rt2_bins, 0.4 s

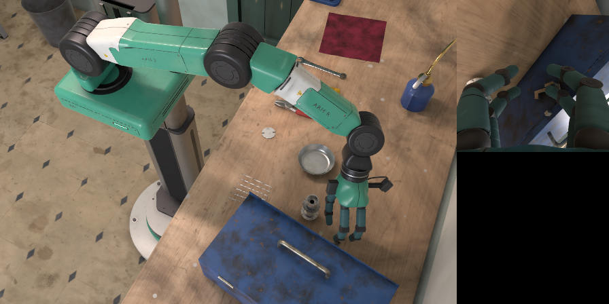R 147 686 981, 45 11 -89, 74 52 44, 39, tips 18 -28 147, 18 28 146, -18 27 146, -18 -28 146. Camera 580 671 1941, -45 -28 -85, -45 89 -6

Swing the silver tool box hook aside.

0 129 129 127 128 128 128 175 128 128 128 128 128 128 128 129 129 128 128 128
